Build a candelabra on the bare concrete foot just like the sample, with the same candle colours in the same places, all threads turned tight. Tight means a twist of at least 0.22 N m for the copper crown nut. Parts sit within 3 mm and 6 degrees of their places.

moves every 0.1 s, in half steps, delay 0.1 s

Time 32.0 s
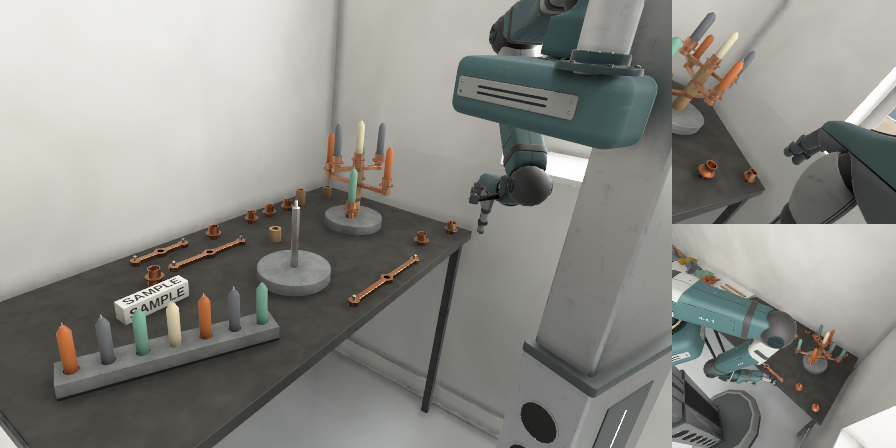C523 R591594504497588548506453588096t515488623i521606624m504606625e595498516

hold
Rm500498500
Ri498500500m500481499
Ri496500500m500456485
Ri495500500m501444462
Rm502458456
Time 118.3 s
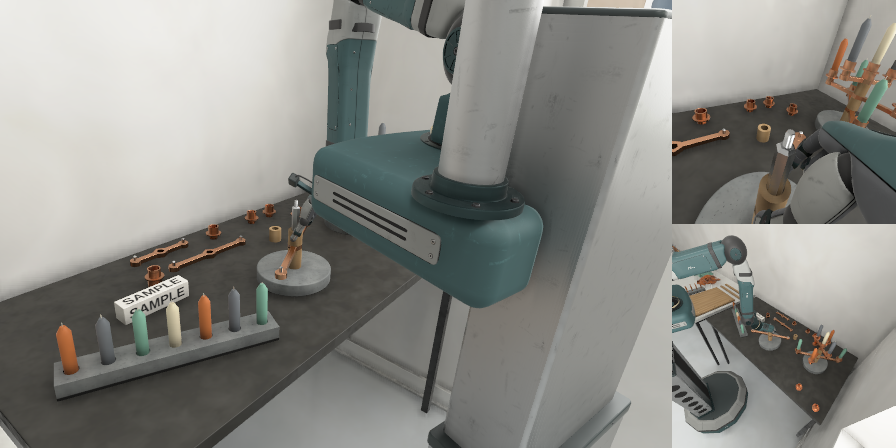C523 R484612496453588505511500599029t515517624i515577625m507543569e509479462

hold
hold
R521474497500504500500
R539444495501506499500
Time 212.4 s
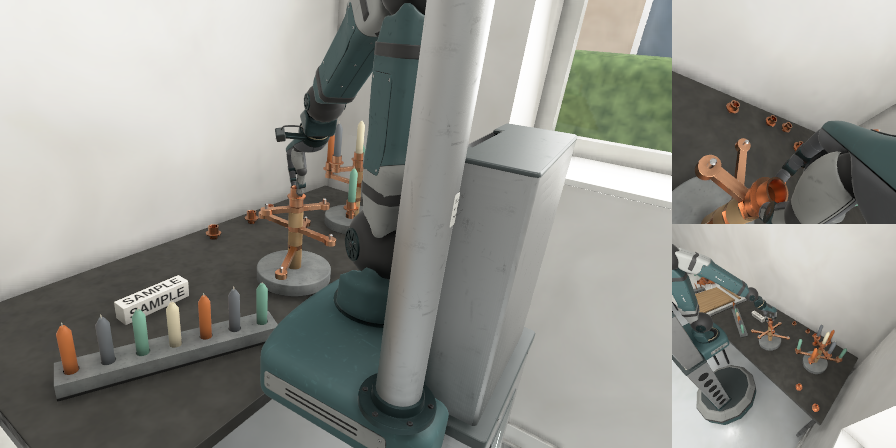C523 R483585496500600500464500593015t515526624i515566626m507545570e523486401

Rt491499500i507501500
Rt485504500i514497500
Rt484508500i516493500
Rt490509500i510492500
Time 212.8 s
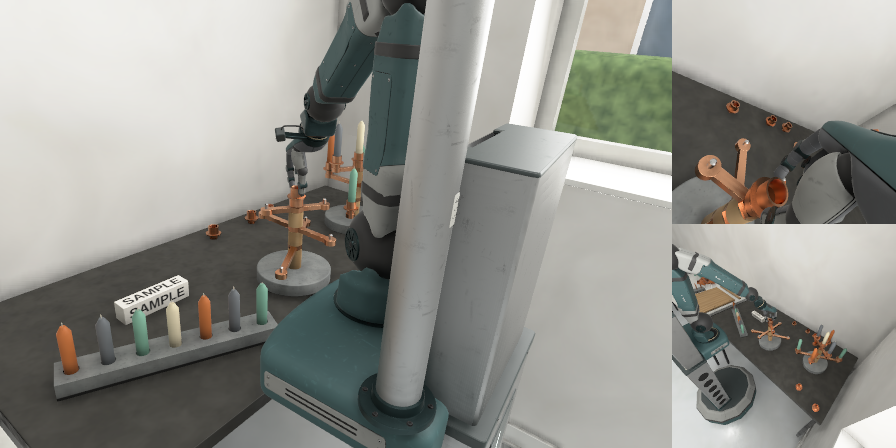C523 R483585496500600500464500593018t508524624i522568626m507545570e523486401

Rt497508500i502492499
Rt504508500i496492499
Rt506508499i495492498
Rt507505500i496495499
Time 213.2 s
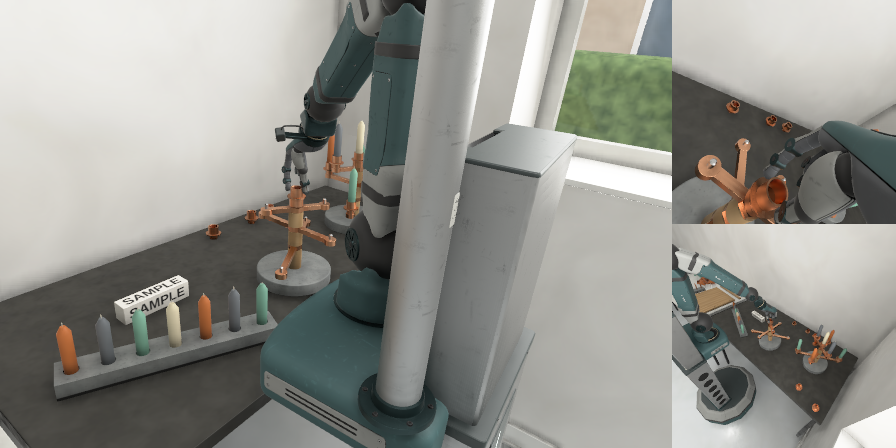C523 R483585496500600500464500593004t500533625i530559625m507545570e523486401

R500502500t507503500i496496499
Rt508503499i495497498
Rt509502499i494497498
Rt511502499i493498498
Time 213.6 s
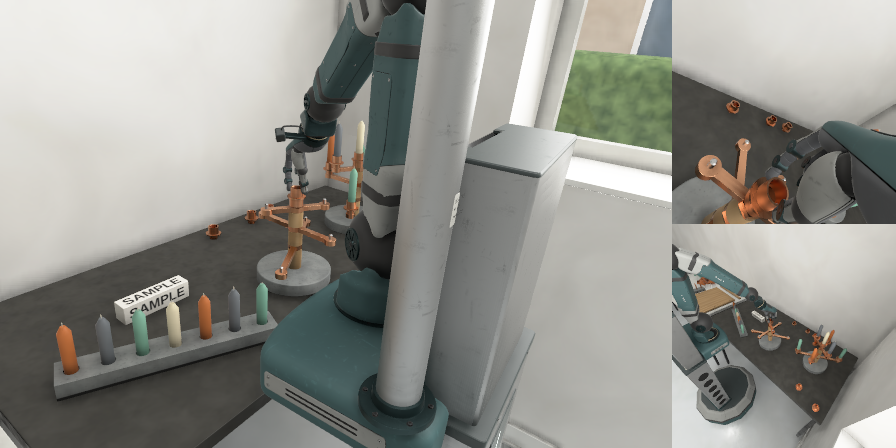C523 R483585496500600500464500593006t502532624i527561626m507545570e523486401

Rt511503499i492497498
Rt512505499i492496499
Rt511506499
Ri497494499
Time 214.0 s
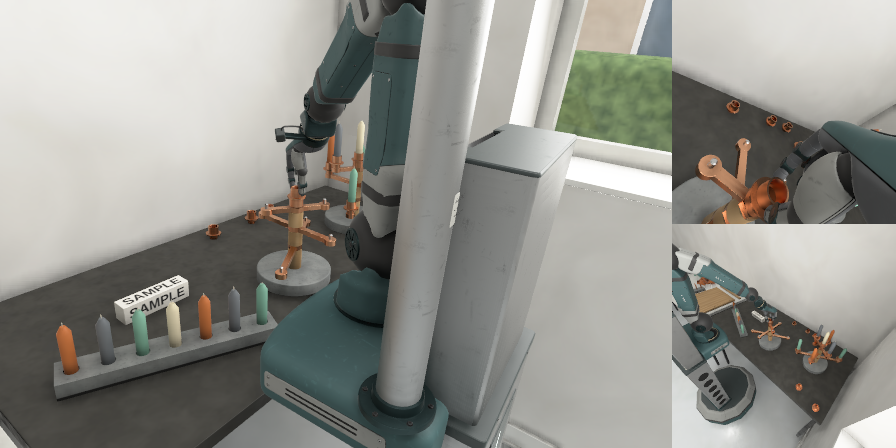C523 R483585496500600500464500593013t510527625i517565626m507545570e523486401

Rt505499500i498501500
Rt504496499i499504499
Rt502496499
Rt496498500i505502500
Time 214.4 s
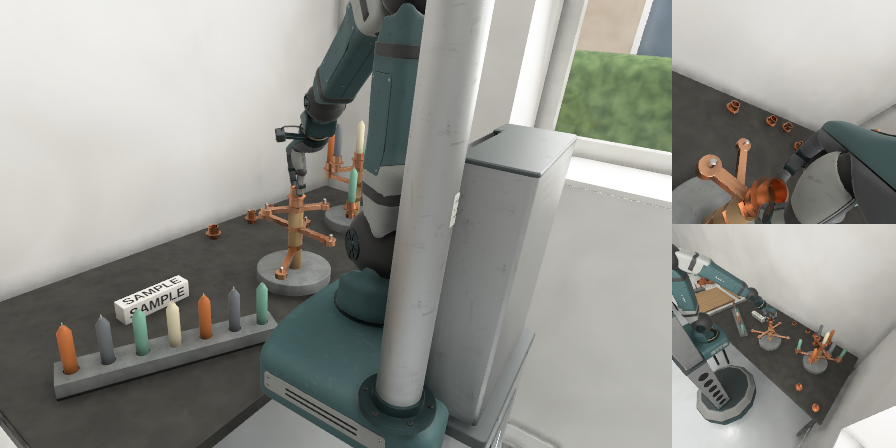C523 R483585496500600500464500593017t516525624i515568625m507545570e523486401

Rt487502500i511499500
Rt483506500i516494500
Rt487509500i513492500
Rt494508500i505492500
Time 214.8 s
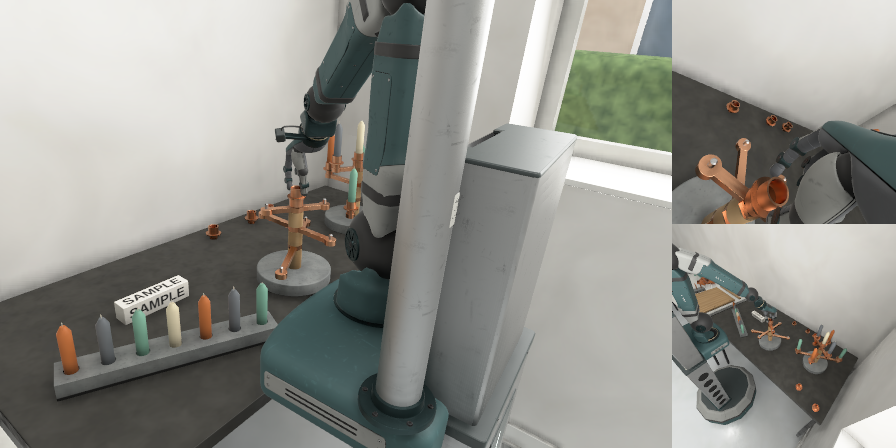C523 R483585496500600500464500593014t502526624i528566626m507545570e523486401

Rt502509500i498492499
Rt506508499i495492498
Rt507505500
Ri496496499
Rt507503500i495497499
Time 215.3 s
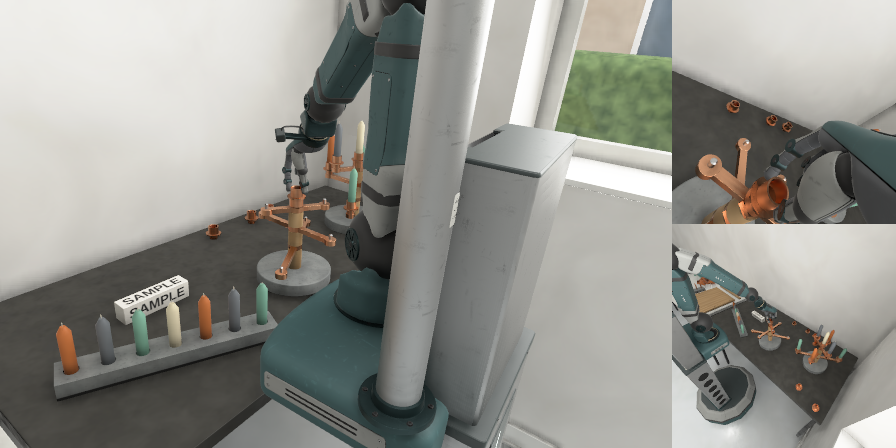C523 R483585496500600500464500593003t501534624i530559625m507545570e523486401

Rt508502499i494497498
Rt510502499i493497498
Rt511503499i493497498
Rt512504499i493496499
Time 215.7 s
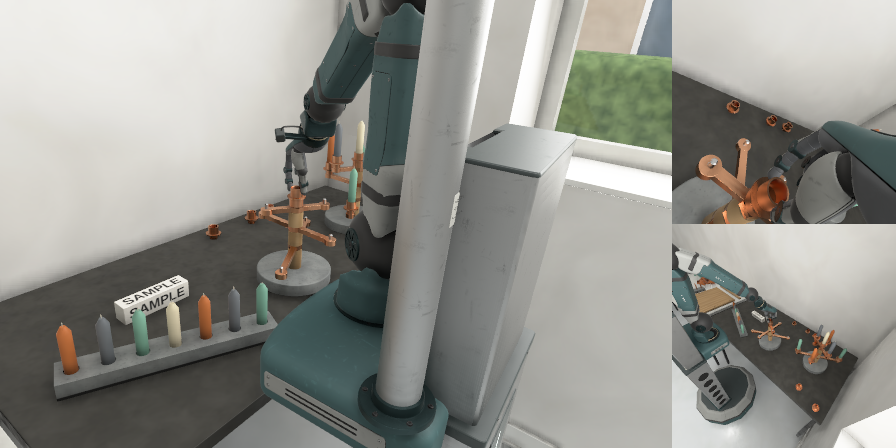C523 R483585496500600500464500593008t504530624i525562625m507545570e523486401

Rt511506499i493495499
Rt510507498
Rt506500500i497500500
Rt504498499i499503499
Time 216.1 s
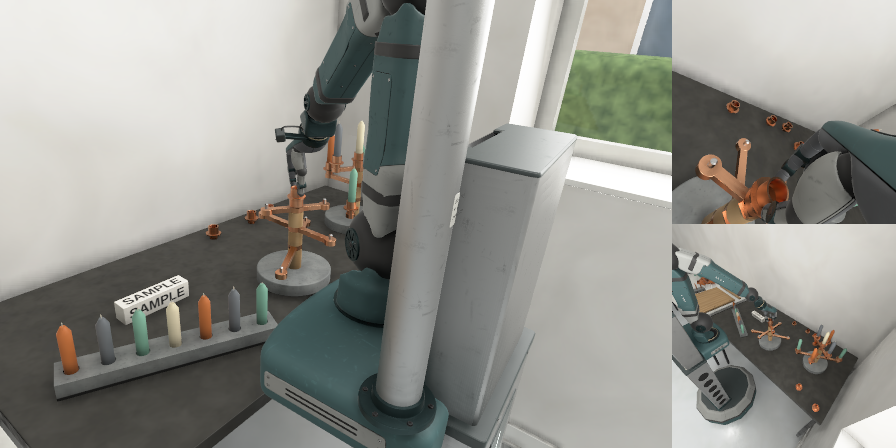C523 R483585496500600500464500593013t513527625i515565626m507545570e523486401

Rt503497499i500504499
Rt498497499i503503499
Rt490500500i509500500
Rt484504500i515496500
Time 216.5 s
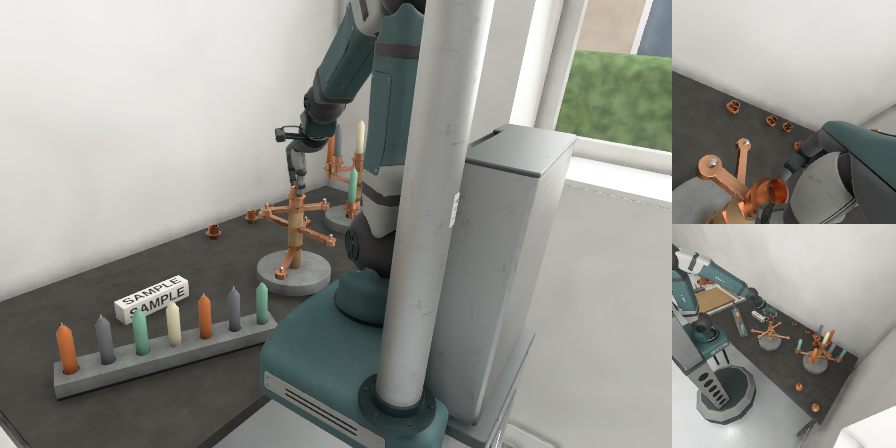C523 R483585496500600500464500593018t516524624i515569625m507545570e523486401

Rt484508500i515493500
Rt491508500i508492500
Rt499509500i501492499
Rt505509500i496492499
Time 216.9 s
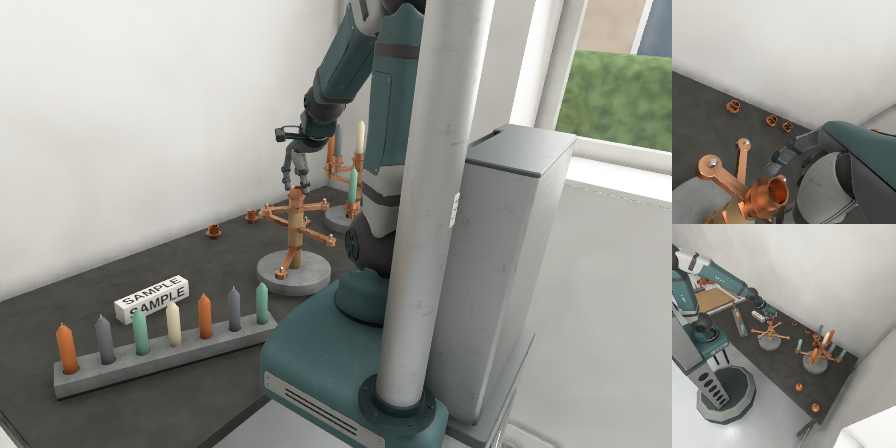C523 R483585496500600500464500593011t500528624i531564625m507545570e523486401

Rt506508500i495493499
Rt506504500i496496499
Rt507503500i496496499
Rt508502499i495497498
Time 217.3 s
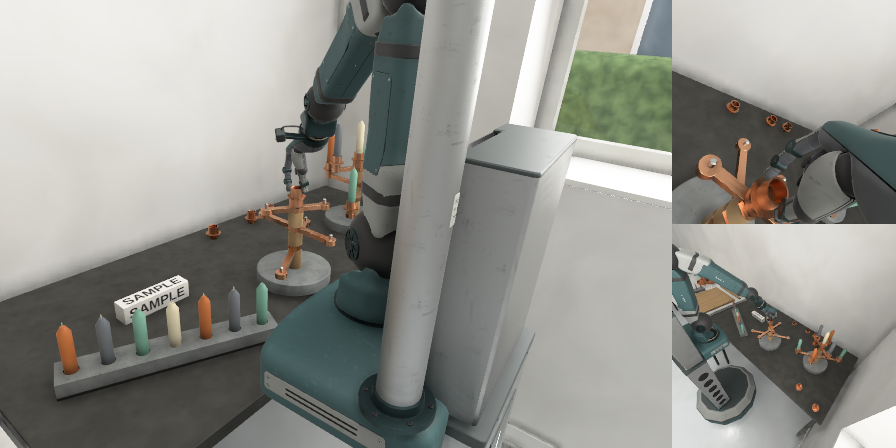C523 R483585496500600500464500593003t501534625i529559626m507545570e523486401

Rt510502499i494498498
Rt511502499i492498498
Rt512503499i492497499
Rt512505499i493496499
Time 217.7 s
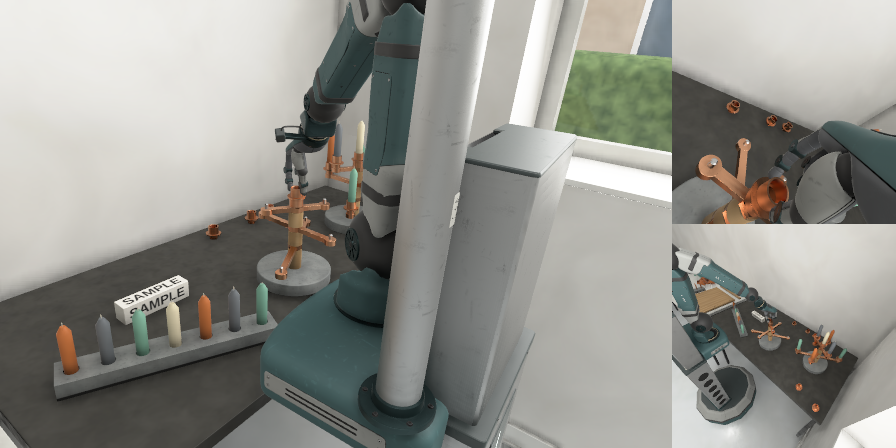C523 R483585496500600500464500593009t505530624i524563625m507545570e523486401

Ri495494499
Rt508507498
Rt505499500i498502500
Rt504496499i499504499
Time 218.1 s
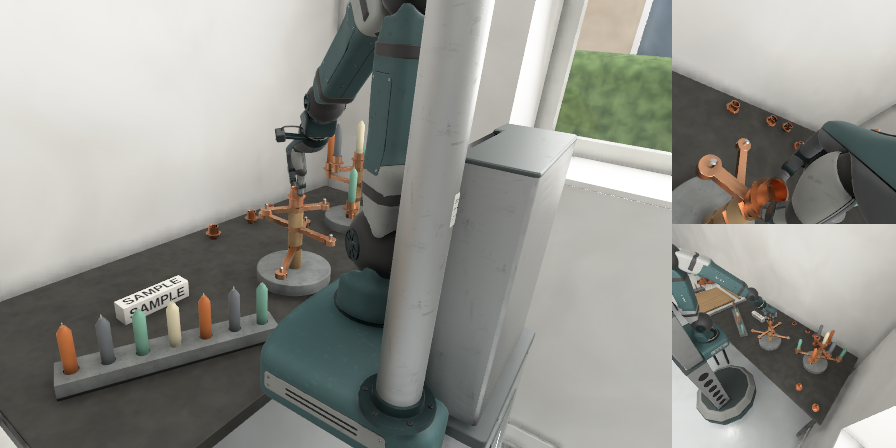C523 R483585496500600500464500593013t514527625i516565626m507545570e523486401

Rt500496499i500504499
Rt493498500i506502500
Rt486502500i513498500
Rt483507500i516494500
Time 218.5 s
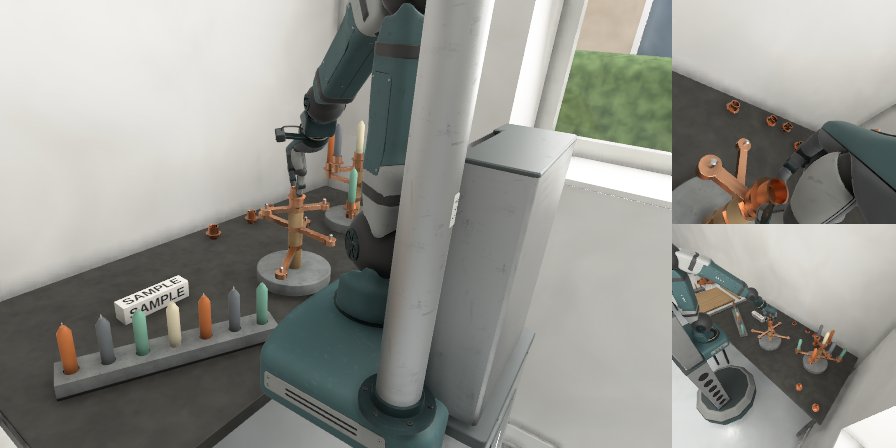C523 R483585496500600500464500593019t515523624i516569625m507545570e523486401

Rt487509500i511492500
Rt496509500i504492500
Rt503509500i497492499
Rt507508499i495492498
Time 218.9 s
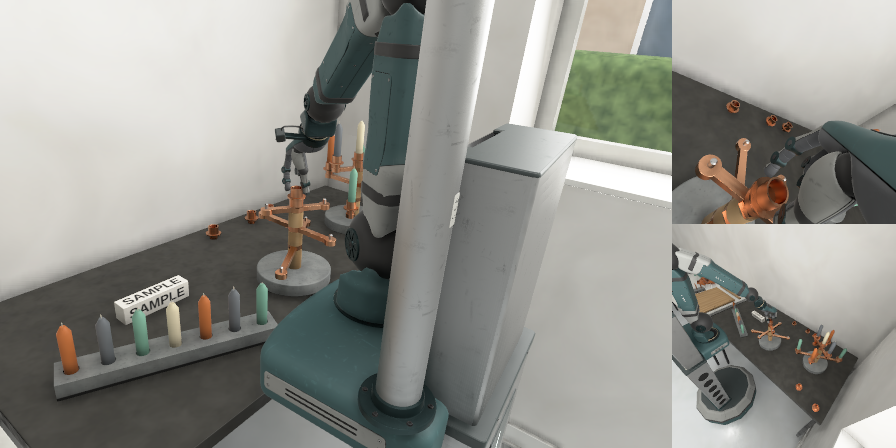C523 R483585496500600500464500593007t498531625i532562626m507545570e523486401

Rt507505500i496495499
Rt506503500i496496499
Rt507502500i495497499
Rt509502499i494497498
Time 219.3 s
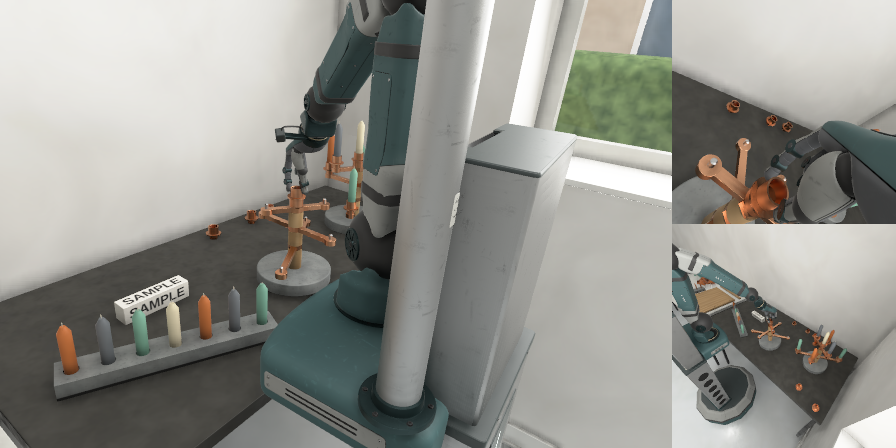C523 R483585496500600500464500593004t501533624i529559626m507545570e523486401

Rt510502499i493497498
Rt511503499i492497498
Rt512504499i493496498
Rt511506498i494495498
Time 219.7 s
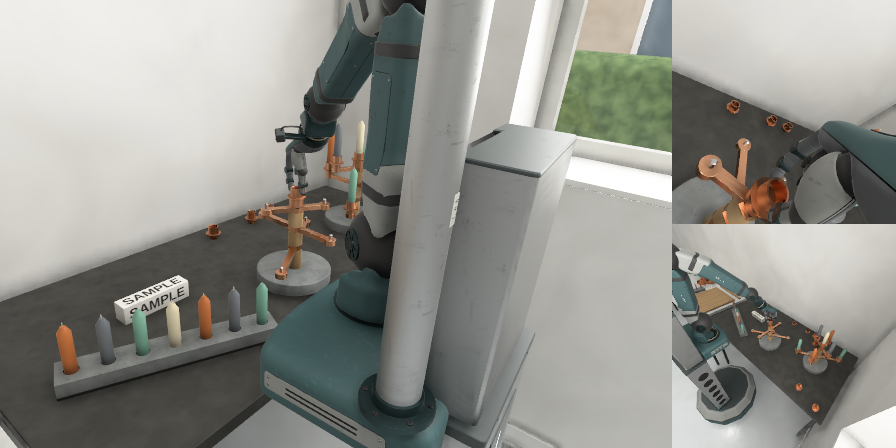C523 R483585496500600500464500593010t507529624i522563626m507545570e523486401

Rt509507498
Rt505500500i498501500
Rt504497500i499504500
Rt502496500i499504500
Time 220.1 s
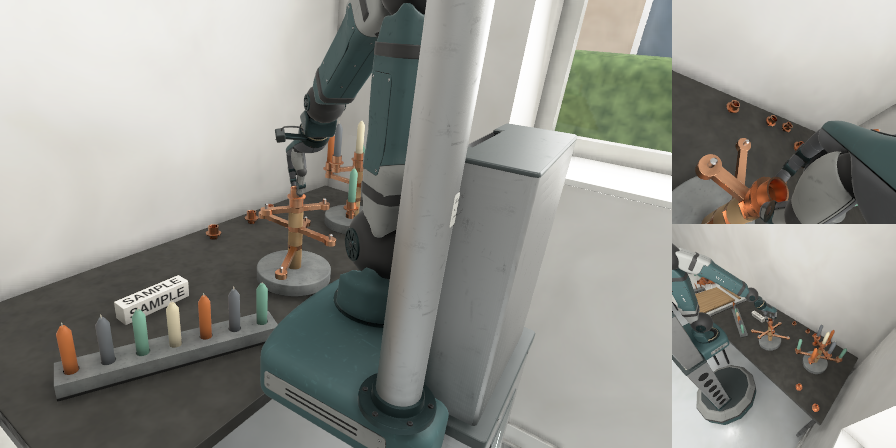C523 R483585496500600500464500593013t515527624i515565625m507545570e523486401

Rt496497500i503503500
Rt488501500i510499500
Rt483505500i515495500
Rt485508500i514493500
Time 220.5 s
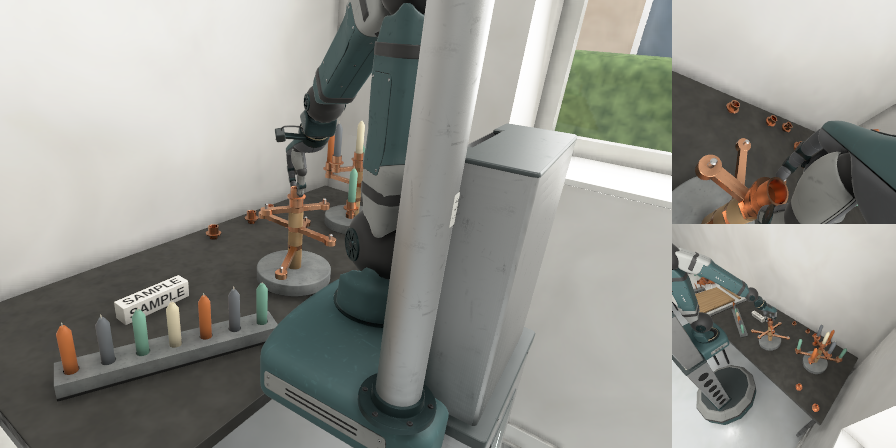C523 R483585496500600500464500593019t514523625i516569626m507545570e523486401

Rt493508499i507492499
Rt501509499i500492499
Rt506509499i496492498
Rt507505500i496494499
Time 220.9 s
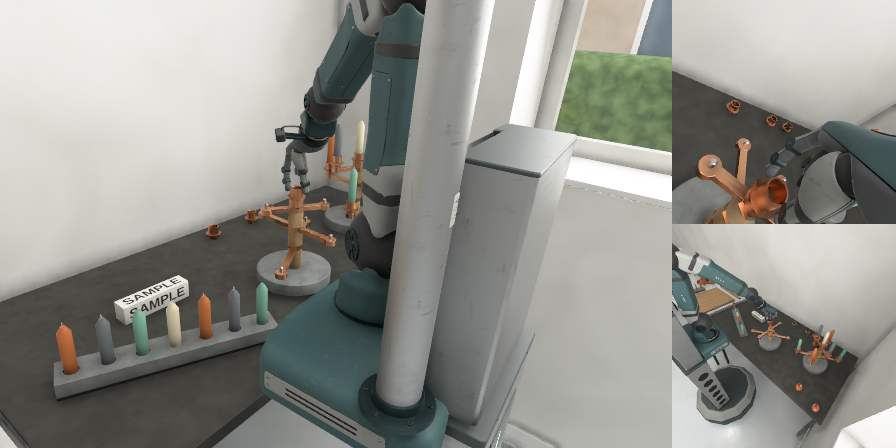C523 R483585496500600500464500593005t499532624i531560625m507545570e523486401

Ri496496499
Rt507503500i495496499
Rt508502500i494497499
Rt510502499i494497498
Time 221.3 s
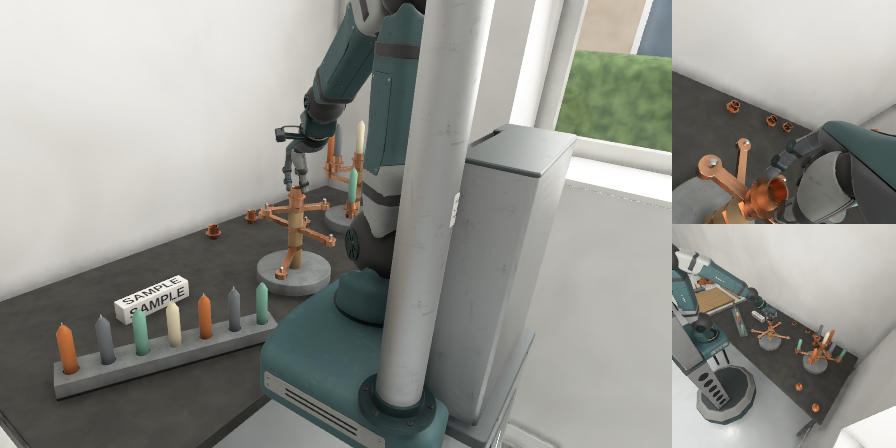C523 R483585496500600500464500593004t501533624i529560625m507545570e523486401

Rt511503499i493497498
Rt512504498i493496498
Rt511505499i493495499
Rt510506499
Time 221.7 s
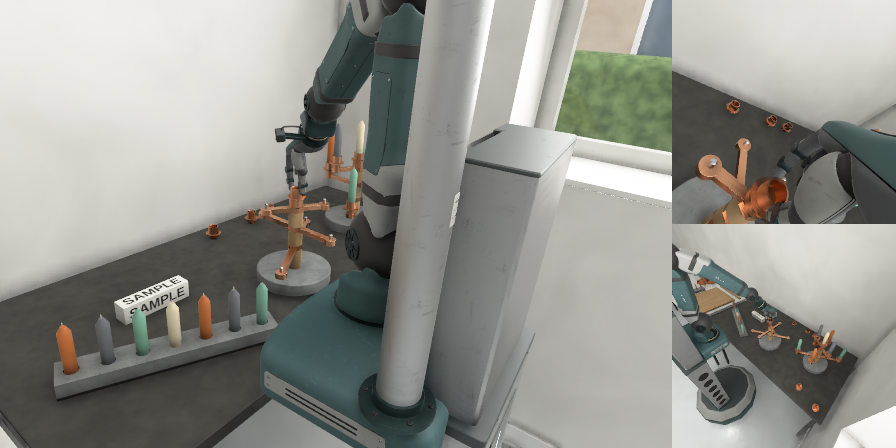C523 R483585496500600500464500593011t507529624i522564626m507545570e523486401

Rt506500500i496500500
Rt504498500i498503500
Rt503496499i499505499
Rt499497499i501503499
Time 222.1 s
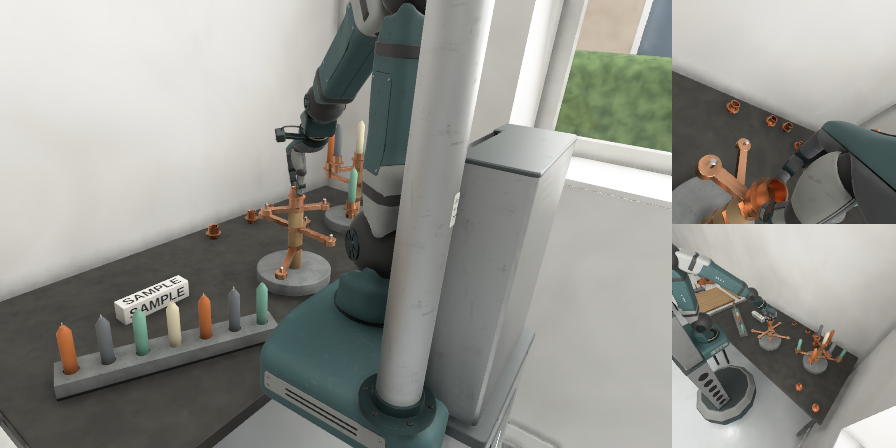C523 R483585496500600500464500593015t515526625i515566626m507545570e523486401

Rt492499500i508501500
Rt485504500i514497500
Rt483508500i515493500
Rt489509500i510492500
